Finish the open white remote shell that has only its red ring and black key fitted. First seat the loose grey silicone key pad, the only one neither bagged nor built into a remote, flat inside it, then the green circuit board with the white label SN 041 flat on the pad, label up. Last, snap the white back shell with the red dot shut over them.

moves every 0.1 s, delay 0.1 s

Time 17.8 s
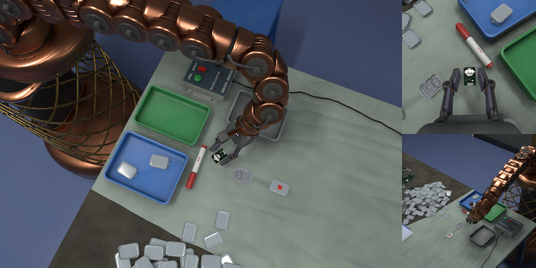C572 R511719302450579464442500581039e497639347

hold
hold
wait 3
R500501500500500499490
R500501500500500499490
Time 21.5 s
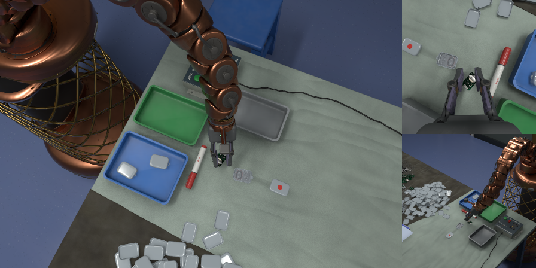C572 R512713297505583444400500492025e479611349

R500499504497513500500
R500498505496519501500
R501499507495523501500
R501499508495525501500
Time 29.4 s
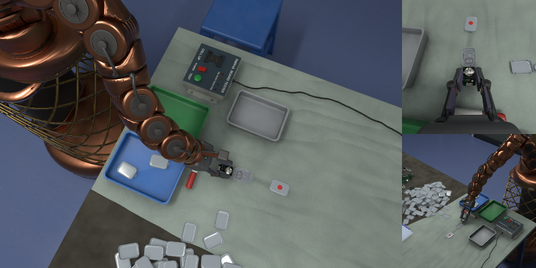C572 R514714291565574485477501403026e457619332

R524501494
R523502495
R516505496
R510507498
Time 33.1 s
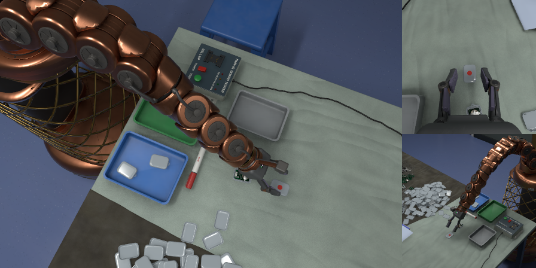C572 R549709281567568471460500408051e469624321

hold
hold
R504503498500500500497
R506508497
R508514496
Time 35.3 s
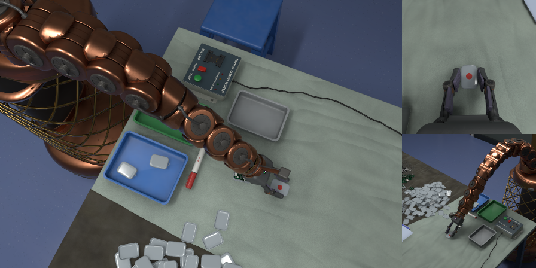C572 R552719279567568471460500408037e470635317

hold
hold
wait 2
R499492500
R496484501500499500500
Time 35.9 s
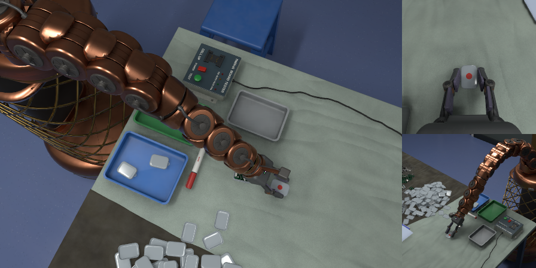C572 R552719279567568471460500408037e470635317

R484477505500497500500e494471509
R470476509501496501500
R456484511501494501500
R449493514501493501500e481478520
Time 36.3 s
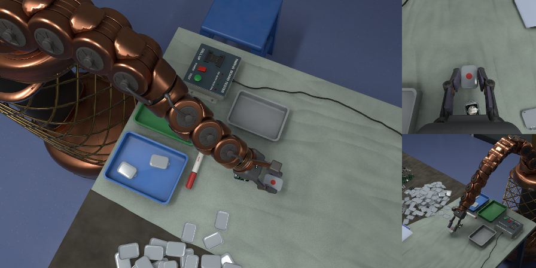C572 R544710282569567473464500407037e467625321

R445502515501492501500e483486520
R445506516501493501500e487492520
R451510514501494501500e490498514
R459511512501495502500
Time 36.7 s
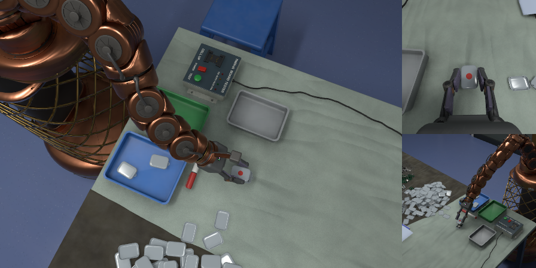C572 R521710288571567479473499404037e459620331

R471511509
R482508505501498501500e498499495
R493505503e500498491
R497503501e500499494
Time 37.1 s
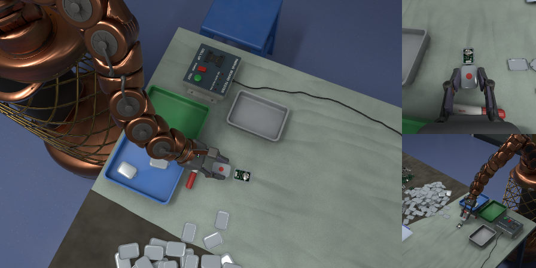C572 R510714291571568483477500403037e456620334

hold
hold
hold
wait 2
R504500500
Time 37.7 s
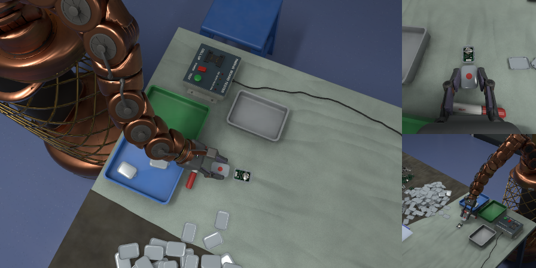C572 R510714291571568483477500403037e456620332

R510500498
R518500497
R524499496
R526500495
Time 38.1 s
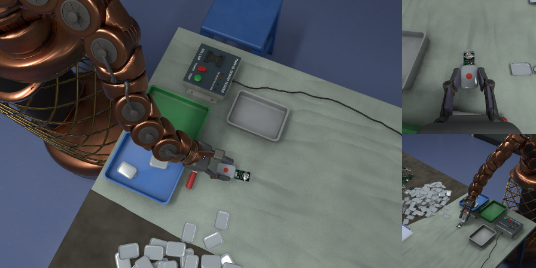C572 R515714290571569484478500403037e457620331

R525501494
R521502495
R514504497
R508505499
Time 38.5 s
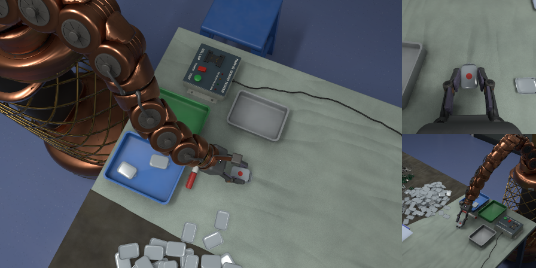C572 R525715288571569484477500403037e459622325

R502505499
hold
hold
R500500500
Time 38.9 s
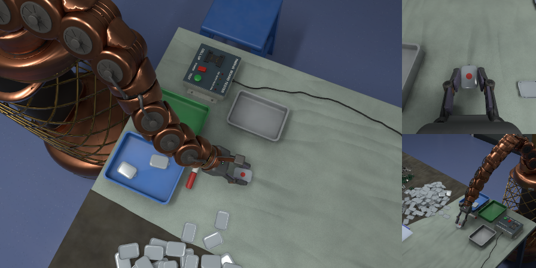C572 R526717288571568483477500403037e460624324

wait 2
R500502500500500499500
R500504500
R500504500
R500502499500501500500
hold
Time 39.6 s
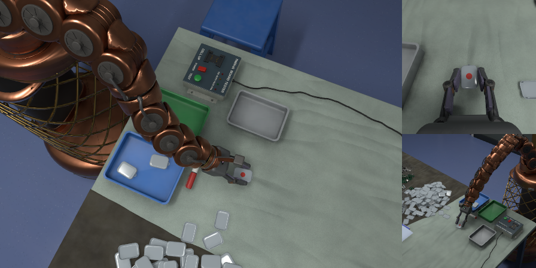C572 R526718288572568483477500403037e459625324

hold
hold
hold
hold
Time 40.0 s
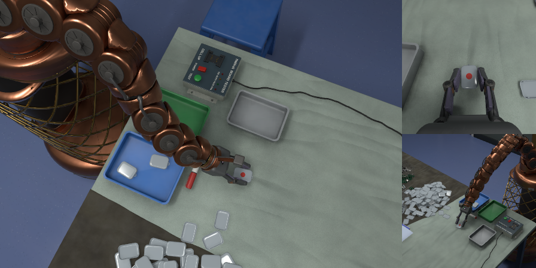C572 R526718288572568483477500403037e460625324

hold
R500500500
hold
hold
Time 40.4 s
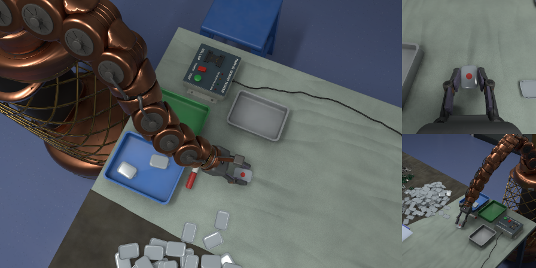C572 R526718288571568483477500403037e460625324

hold
R500500500500500500510
R500500500500500500508
hold
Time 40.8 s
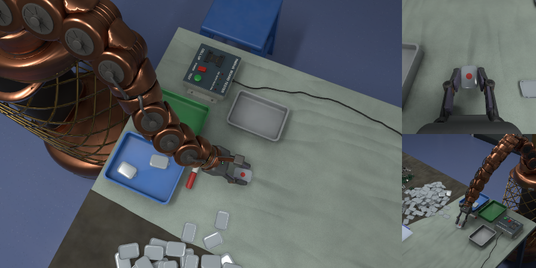C572 R526718288571568483477500403037e460625324

R500500499
R500499499
R499495499
R499492500
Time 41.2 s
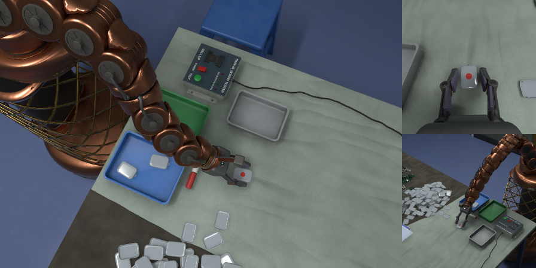C572 R526718288571568483476500403045e460625324

R499493500
R499496500
hold
hold
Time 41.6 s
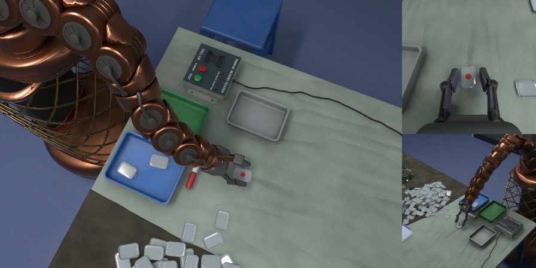C572 R526715288571568483476500403045e460623325

hold
hold
hold
R500500500500500500468
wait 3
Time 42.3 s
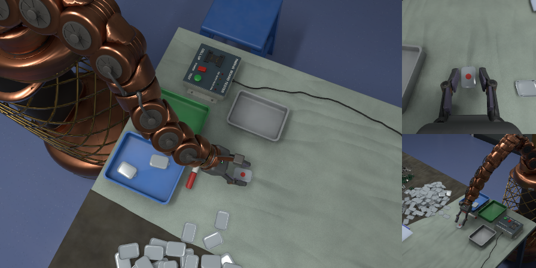C572 R526715288571568483476500403041e460622325

hold
hold
hold
hold
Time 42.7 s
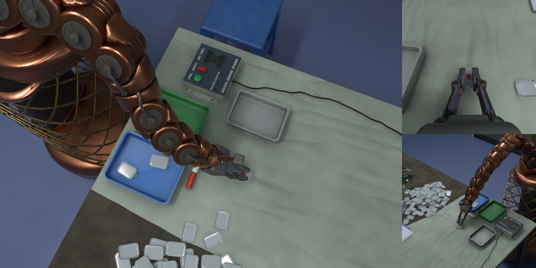C572 R526715288571568483476500403013e460622325

R500501500
R501503501
R501505502
R500507502
R500507500
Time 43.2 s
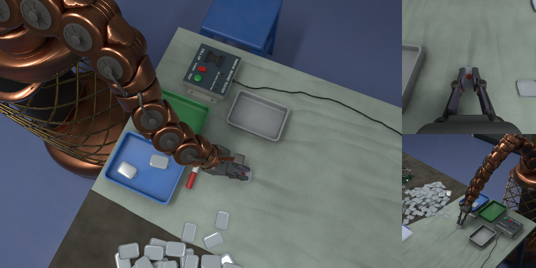C572 R526716288571568483477500403013e460624325

R500507499
R499508499
R499509500
R499510500
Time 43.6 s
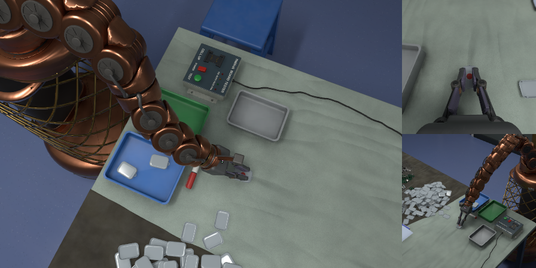C572 R526717288572567483477500403013e459625325

R500511500
R500511499500500502500
hold
hold
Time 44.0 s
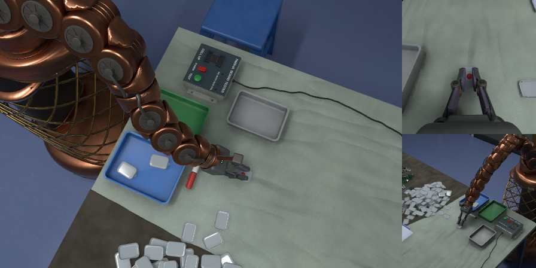C572 R526717288573566482477500403014e459625325

hold
R499510500
R499508500
R499505500
R499502500
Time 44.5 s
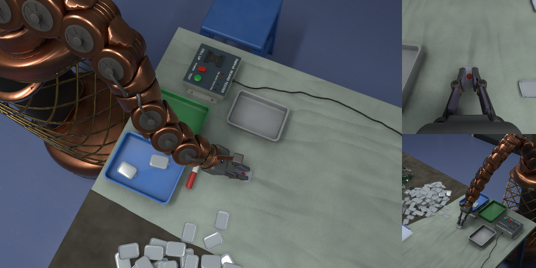C572 R526717288572567482477500403013e459625326

R499498500
R500495500
R500493500
hold
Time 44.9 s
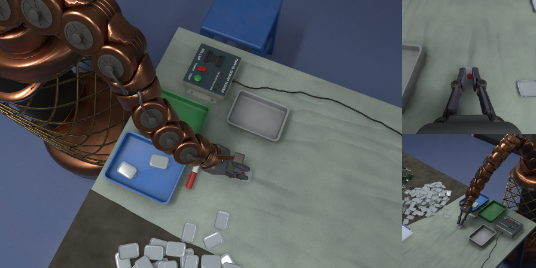C572 R526716288571568483477500403013e460623326

hold
hold
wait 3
R500502499
R500504499
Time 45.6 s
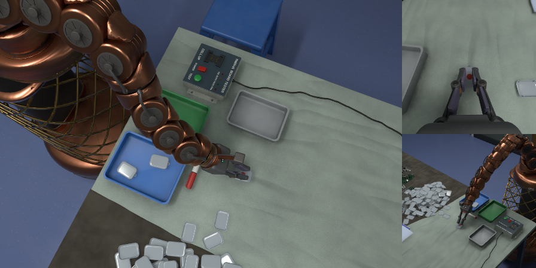C572 R526715288571568483477500403013e460622326

R500505499
R500505500
R500505500
R499504500
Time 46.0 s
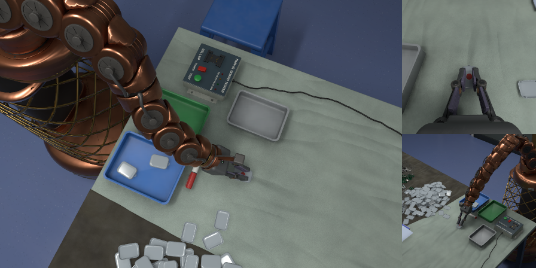C572 R526717288571568483477500403013e460624325

R499505500
R499506500
R499507500
hold
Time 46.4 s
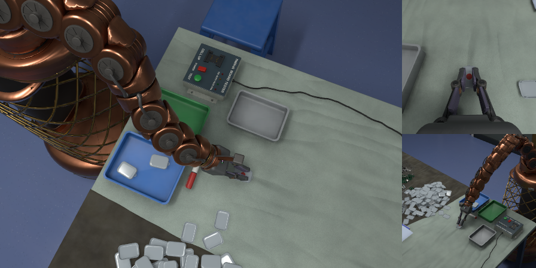C572 R526717288572567483477500403013e459625325

hold
R500507500
hold
hold
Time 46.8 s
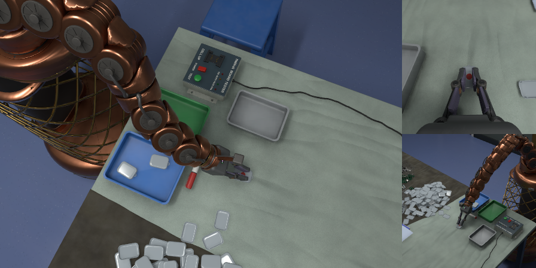C572 R526717288572567482477500403013e459625325

hold
R499507500
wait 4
R499505500
R499503500
R500499500
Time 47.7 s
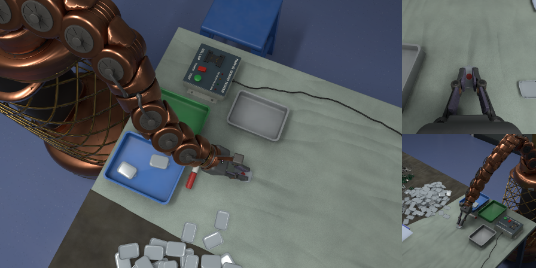C572 R526717288572567482477500403013e459625325

R500495500
R500488500
R500485500
R500490500
